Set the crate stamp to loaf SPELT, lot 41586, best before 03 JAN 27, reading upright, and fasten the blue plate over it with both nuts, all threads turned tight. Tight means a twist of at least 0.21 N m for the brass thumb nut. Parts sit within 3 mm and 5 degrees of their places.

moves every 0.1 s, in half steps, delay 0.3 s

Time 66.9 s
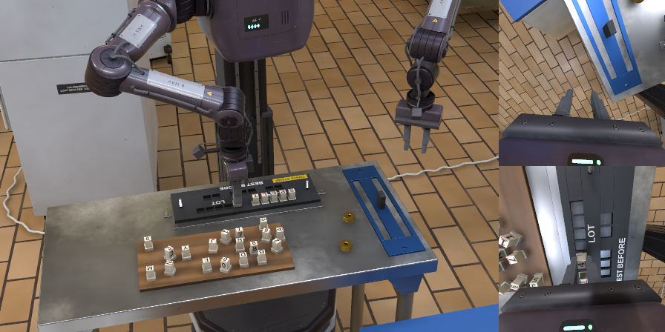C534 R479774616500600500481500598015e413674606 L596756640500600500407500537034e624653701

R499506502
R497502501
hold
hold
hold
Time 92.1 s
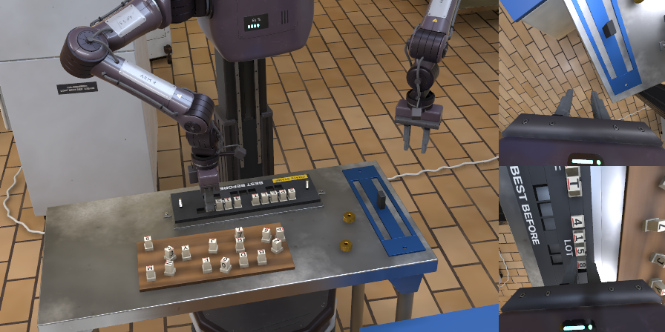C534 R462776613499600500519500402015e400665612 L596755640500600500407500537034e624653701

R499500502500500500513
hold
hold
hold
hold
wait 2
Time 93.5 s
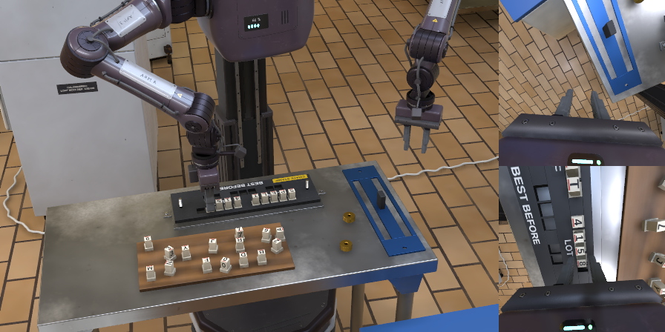C534 R462774613499600500519500402028e400664612 L596756640500600500407500537034e624653701

R556488456500522500500
R575496440500528500500
R585500432500532500500e592502455
R588500431500534500500
R582500435498532499500
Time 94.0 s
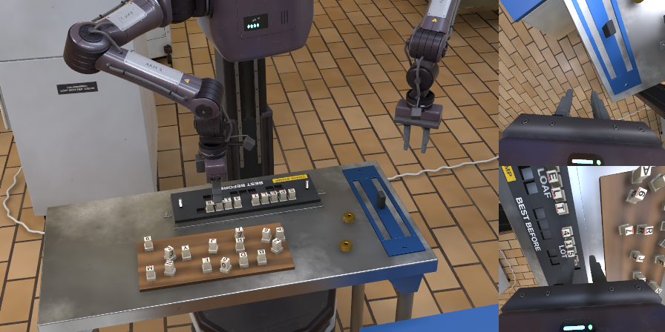C534 R470765606500600500509500400028e405661608 L596755641500600500407500537034e624653701

R570504445498528499500
R553510459498520499500
R537514469498514499500
R519510483501508498500
R506502492501504498500
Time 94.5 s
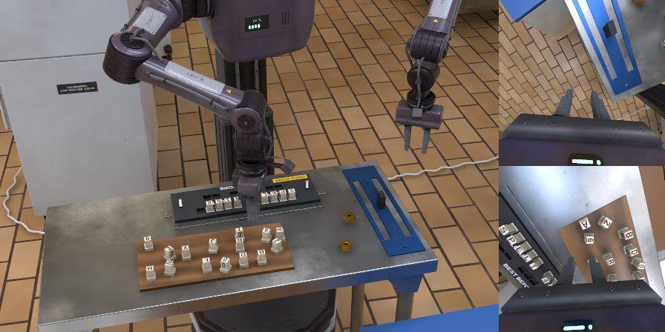C534 R492766587499600500479500402028e428663599 L596756640500600500407500537034e624653701

hold
R499498502498500499500
hold
hold
R496510503
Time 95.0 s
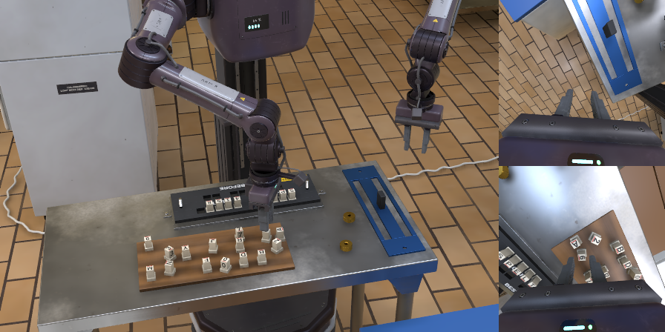C534 R498768582500600501471501404028e434665598 L596756640500600500407500537034e624653701

R495520502
R495530502
R497534501
R497526501
R496514503
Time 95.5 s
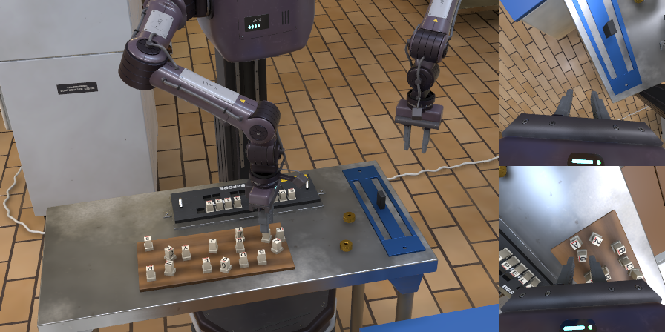C534 R498770582500600500471500404028e434666598 L596756641500600500407500537034e624653701

hold
R497500501
R497498501500500500472
hold
hold
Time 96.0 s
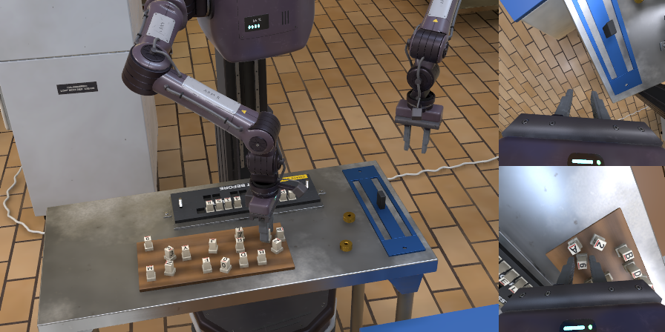C534 R498776582500600500471500404028e436669598 L596756641500600500407500537034e624653701

hold
hold
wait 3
R497488501
R497474501
R496452503
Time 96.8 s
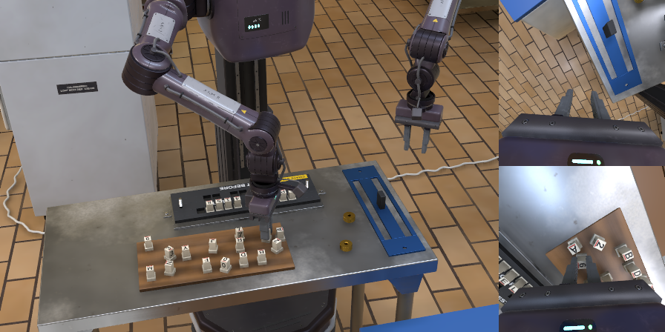C534 R498776582500600500471500404015e436669598 L596756640500600500407500537034e624653701

R493436506500498500500
R481444513500494500500
R462464524500488500500
R438484542500480500500e441480512
R416496556500474500500
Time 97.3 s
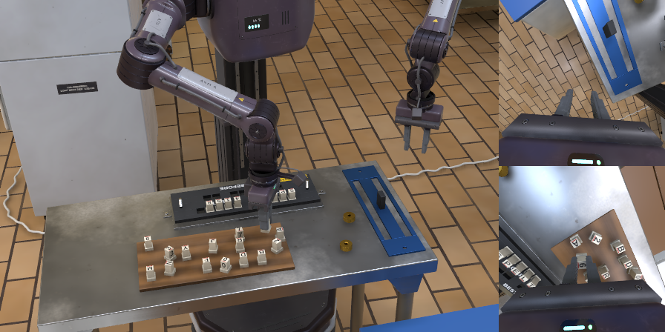C534 R498767583500600500472500404015e433665598 L596756640500600500407500537034e624653701

R403500565502470501500
R397498569502468501500
R400500568500468500500
R408500563500470500500
R428502550500476500500
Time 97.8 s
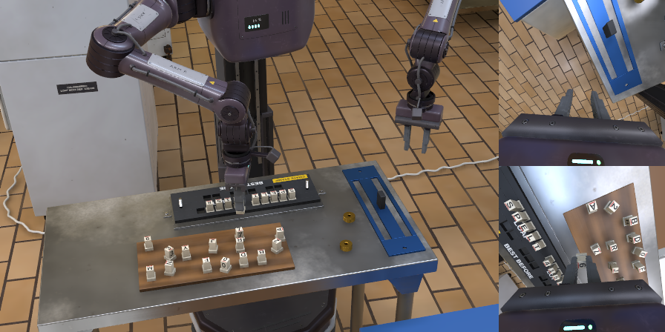C534 R480762595500600500492500400015e414660603 L596756640500600500407500537034e624653701

R447508537502482501500
R467524522502490501500
R483538512500496500500
R494540504
R499534502e516504485
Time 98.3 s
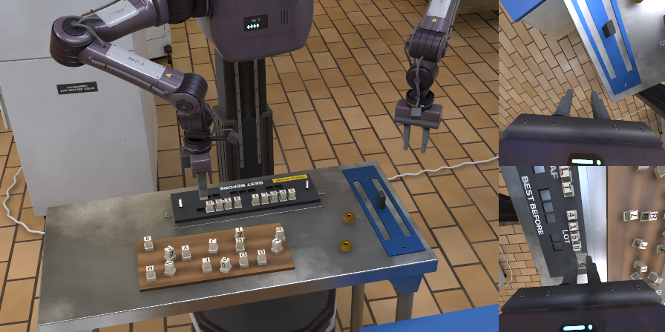C534 R458763610500600500517500402015e392660618 L596755641500600500407500537034e624653701

R501522503e517504488
R501510503
R498504504500500500500
hold
hold
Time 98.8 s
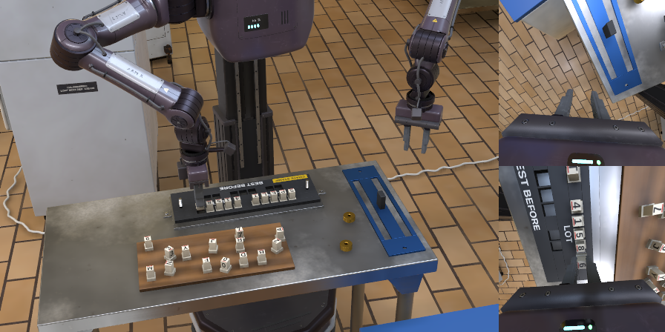C534 R456772611500600500519500402015e393662617 L596756640500600500407500537034e624653701

hold
hold
hold
R499498502
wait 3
R499502502
R499506502
R499508502
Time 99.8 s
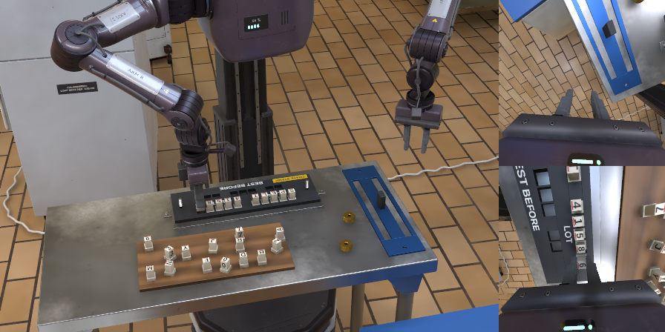C534 R456773612500600500519500402015e393663617 L596755640500600500407500537034e624653701

R499508502
R499508502
R499508502
R499510502
R499508502
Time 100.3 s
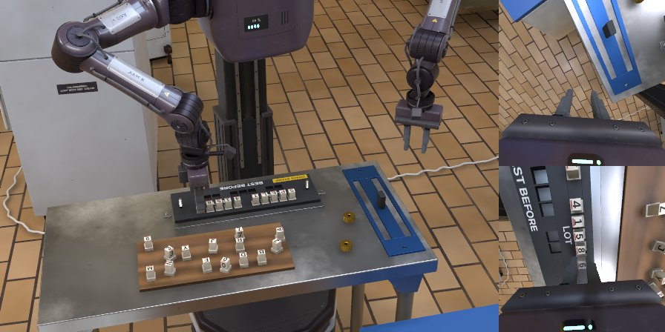C534 R456775612500600500519500402015e394663617 L596755640500600500407500537034e624653701

R499504502
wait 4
R498500504
hold
hold
R499500502500500500513
hold
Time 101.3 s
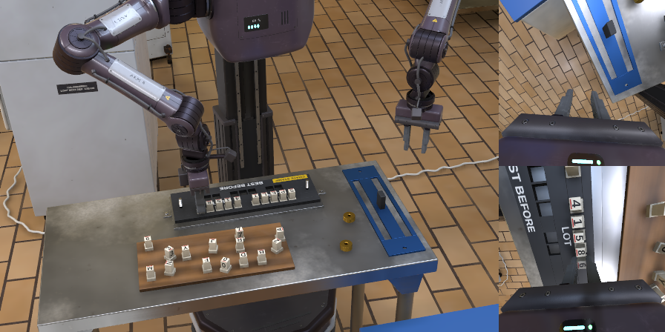C534 R456777612500600500519500402015e395664616 L596755640500600500407500537034e624653701

hold
hold
R499500502
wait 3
R499486502
R499472502
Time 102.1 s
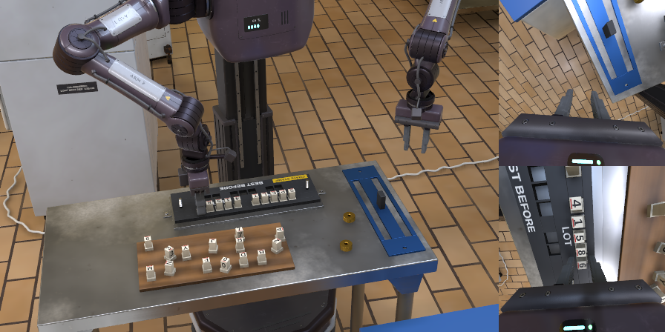C534 R456777612500600500519500402028e395664616 L596755640500600500407500537034e624653701

R502454496
R505444489500504500500
R512456466500512500500
R520478439500520500500
R532492409500528500500e550492459
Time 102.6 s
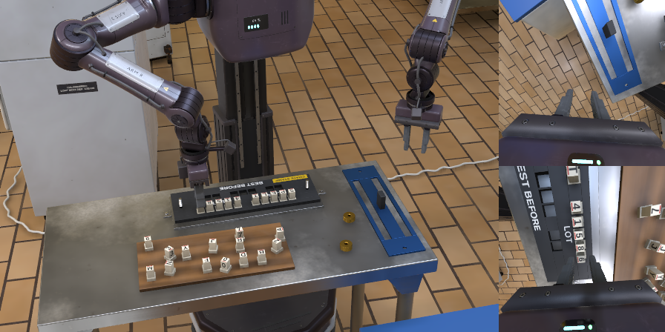C534 R456769611500600500519500402028e393663618 L596755640500600500407500537034e624653701

R539498390499536502500e561492451
R540500382499538502500e571498452
R541500380500538500500
R540498386498538499500
R536502400498534499500
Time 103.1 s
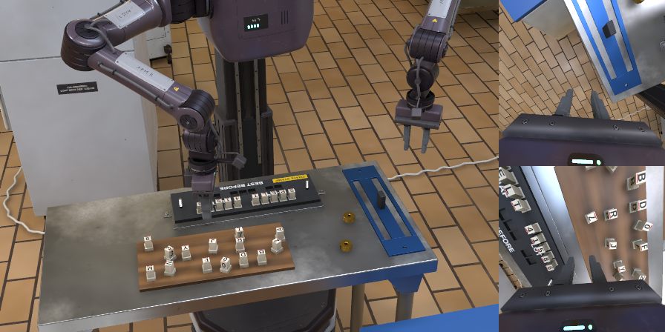C534 R464765588499600500493500400028e401660611 L596756640500600500407500537034e624653701

R527510420498526499500
R517516444498518499500
R509510467498512499500
R502502486
R499500497
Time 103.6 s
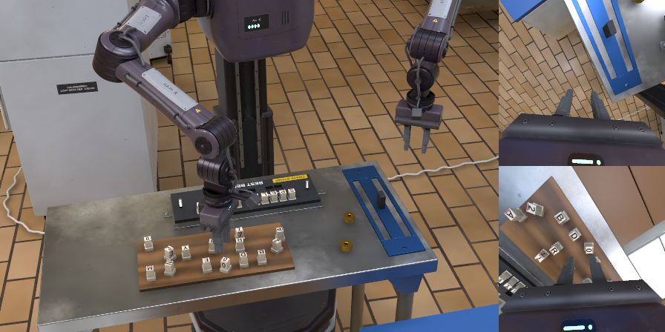C534 R473767560500600501463501407028e420662601 L596756640500600500407500537034e624653701

hold
hold
hold
R497508501
R497520501
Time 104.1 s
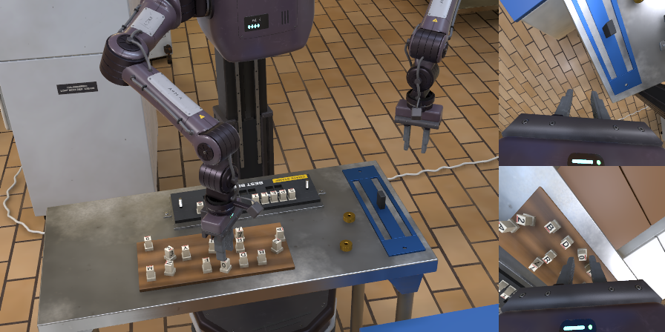C534 R474768557500600500460500408028e424664600 L596755641500600500407500537034e624653701

R497530501
R497534501
R498524504
R498512504
hold
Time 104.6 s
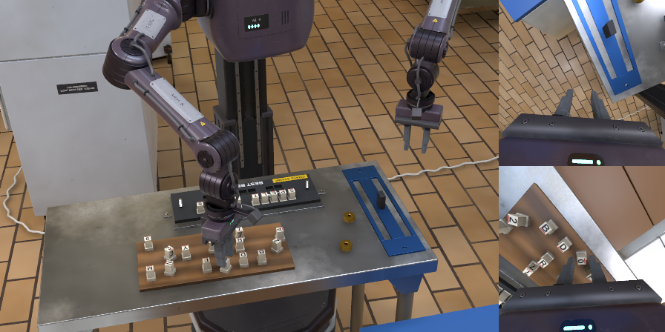C534 R474773556500600500460500408028e425666600 L596755640500600500407500537034e624653701

hold
R499498502500500500472
hold
hold
hold
hold
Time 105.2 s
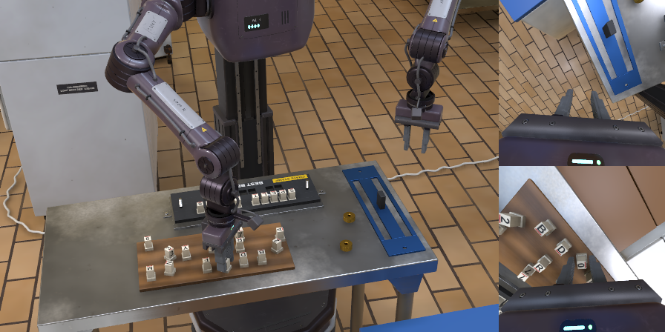C534 R474776556500600500460500408028e427668600 L596755640500600500407500537034e624653701

hold
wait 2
R499486502
R499470502
R498448504500504500500
R499434511500508500500
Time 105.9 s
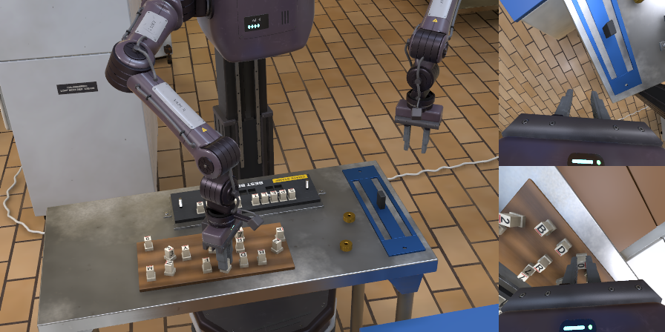C534 R474776557500600500460500408015e427668600 L596756640500600500407500537034e624653701

R509446528500524500500
R517470552500544500500e488490503
R530486578500570500500
R538494598500590500500
R540500607500596500500
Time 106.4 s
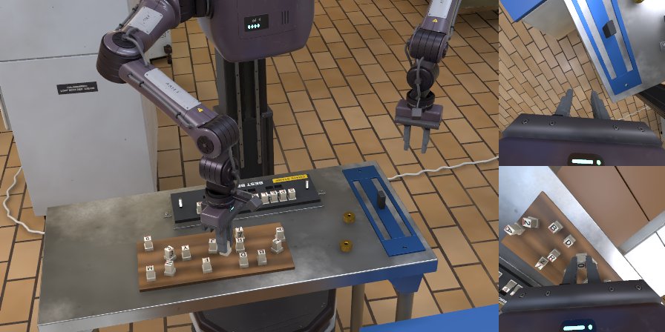C534 R475763559500600500452500412015e422662601 L596755640500600500407500537034e624653701

R540500607500596500500
R539500605502596501500
R539500605503598499500
R538500602501596498500
R536500597500590500500
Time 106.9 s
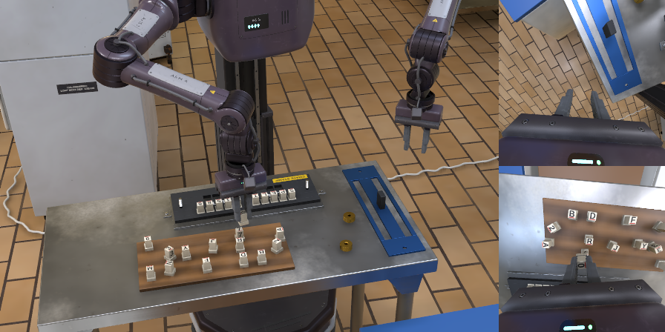C534 R486762585500600499404500474015e419667602 L596755641500600500407500537034e624653701

R535500594500586500500e548522492
R536500592500586500500e559506488
R535498590500586500500e569492486
R532498586502580501500e575480487
R528502577503570499500e575472491
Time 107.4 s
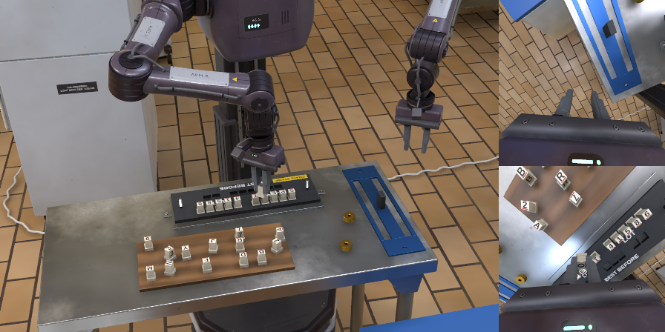C534 R497762612500600499418500557015e427675601 L596756640500600500407500537034e624653701

R519510558500554500500e565470493
R510528536500534500500e547484498
R503540517500516500500e527498499
R497540505501506498500
R496532503
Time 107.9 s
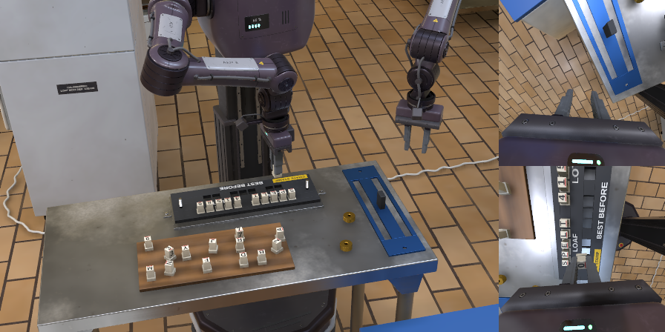C534 R506763633500600499473500596015e447670598 L596756641500600500407500537034e624653701

R498520499
R497508501
hold
R497500501
hold
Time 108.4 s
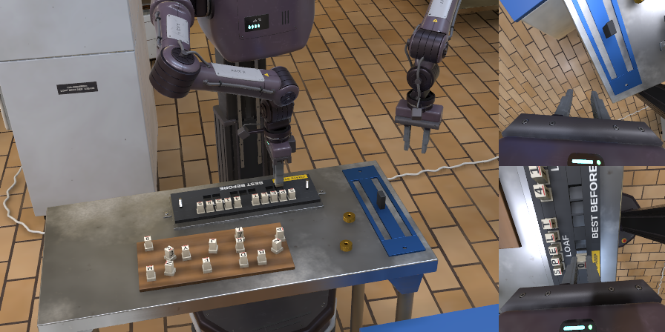C534 R506772635500600500480500598015e451672598 L596756640500600500407500538034e624653701

hold
hold
hold
R497498501
hold
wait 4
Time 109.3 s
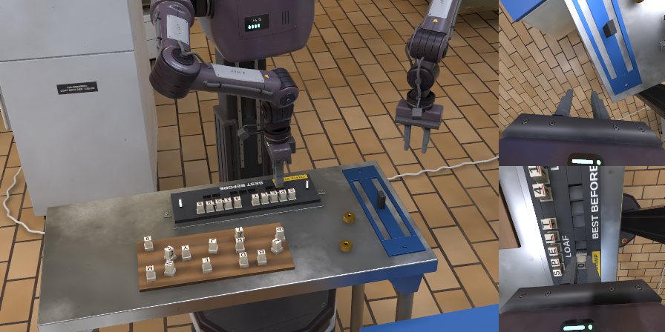C534 R506773635500600500480500598015e451672598 L596756641500600500407500537034e624653701

R497500501
R496502500
R496506500500502500500
R497508501
R497510501
R496510503
R496508503
R497508501
R497506501
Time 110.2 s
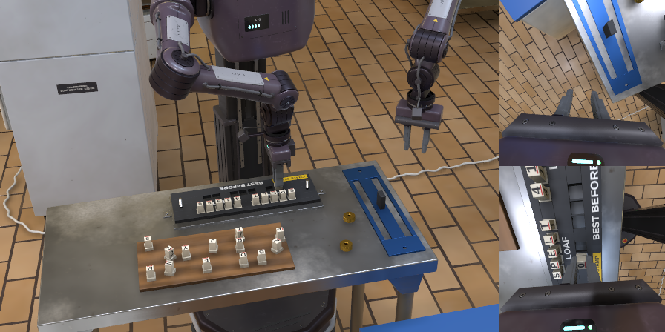C534 R506775635500600500481500598015e450673599 L596756641500600500407500537034e624653701

R497502501
R497500501
hold
hold
R497500501500500500513
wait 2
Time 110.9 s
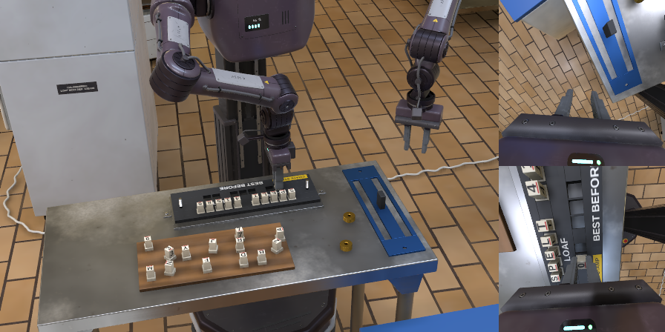C534 R506777635500600500481500598015e450675599 L596756641500600500407500537034e624653701

hold
hold
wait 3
R497488501
R497474501
R495456497
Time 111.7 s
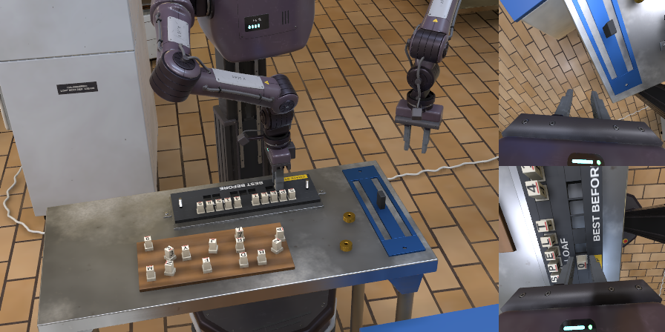C534 R506777635500600500481500598028e451675599 L596756641500600500407500537034e624653701

R490444493500498500500
R476456480500492500500e468460492
R458476463500488500500
R440490441500484500500
R425498425500480500500
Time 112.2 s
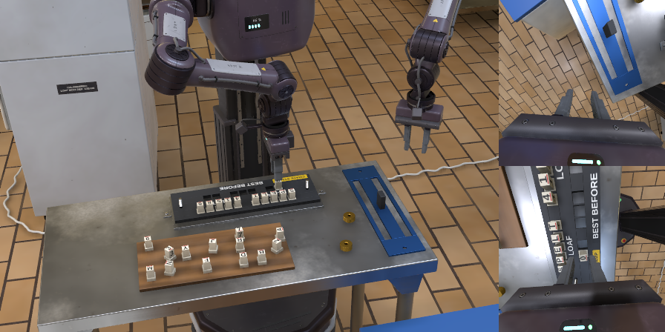C534 R505767633500600500479500598028e448670598 L596756641500600500407500537034e624653701

R414500415500476500500
R410500414500474500500
R411498412500474500500e410472531
R413498413500476500500e423474532
R413498413497476501500e434484533
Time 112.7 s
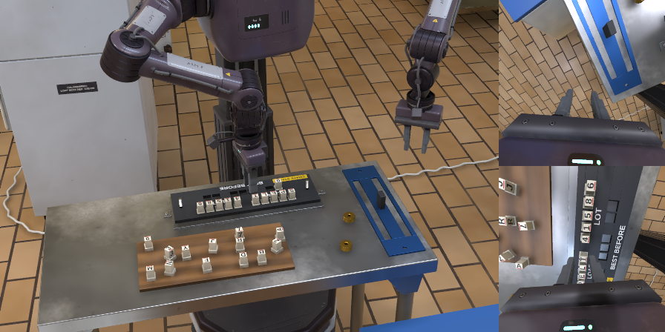C534 R486765614500600500462500592028e425662600 L596756640500600500407500537034e624653701

R414498411497474501500e440498534
R412500410500474500500e450506532
R412500414500474500500
R418500420500476500500
R428504428499478502500
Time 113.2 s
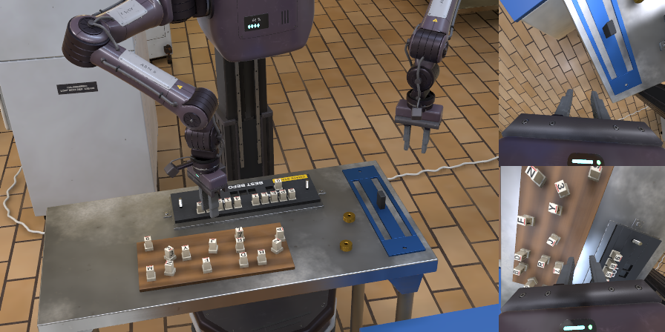C534 R462765589500600500441500581028e403657609 L596755640500600500407500537034e624653701

R444510445499484502500
R462514462498488499500
R479510479
R490502493499498502500
R496498498
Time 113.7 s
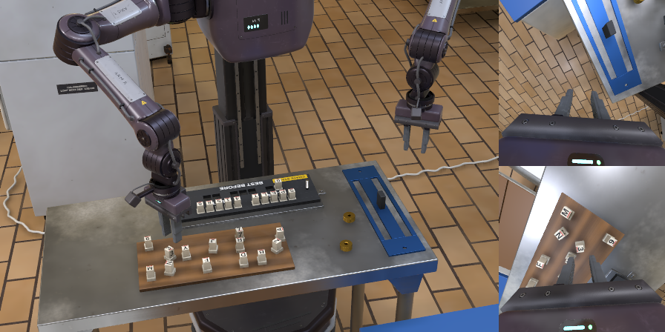C534 R442767570500600501427500568028e397658614 L596755640500600500407500537034e624653701

hold
hold
hold
hold
R503498504
hold
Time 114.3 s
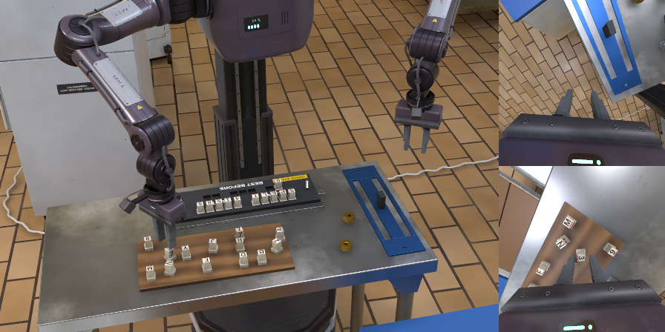C534 R440768568500600500425500567028e397658614 L596755640500600500407500537034e624653701

hold
hold
R501508503500498500500
R503520504
R501532503
R499536502
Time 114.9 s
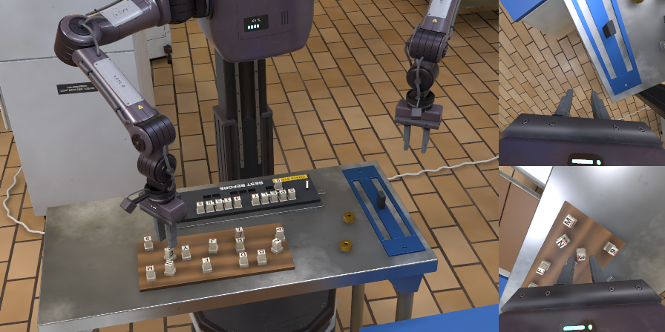C534 R440768568500600500425500567028e397658614 L596755640500600500407500537034e624653701

R499526502
R499512502
R501504503
hold
hold
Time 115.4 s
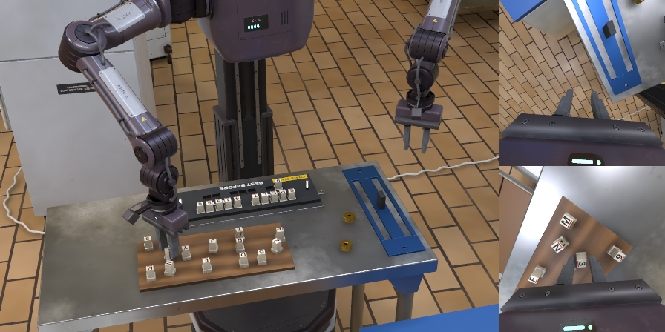C534 R440775568499600500425499566028e400661612 L596755640500600500407500537034e624653701

R499498502498500499472
hold
hold
hold
hold
